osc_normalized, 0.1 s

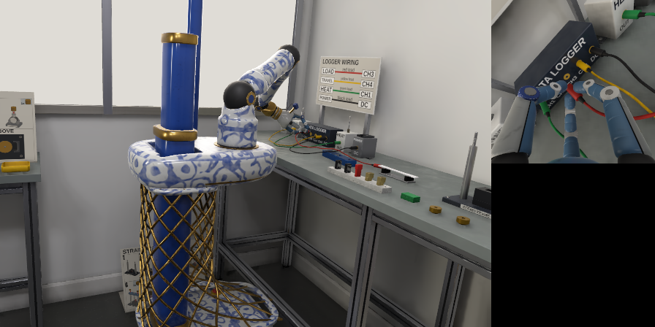R 567 311 912, 83 -31 -46, -54 -26 -80, 13, tips 0 -19 146, 12 2 144, -13 1 145. Base. Camera -555 -1274 1190, 45 86 -23, 89 -44 7

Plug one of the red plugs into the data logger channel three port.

[0.000, -0.001, -0.006, 0.000, 0.000, 0.000, 0.99, 0.000, 0.000, 0.000, 0.000, 0.000, 0.000, 0.000, 0.000, 0.000, 0.000, 0.000, 0.000]
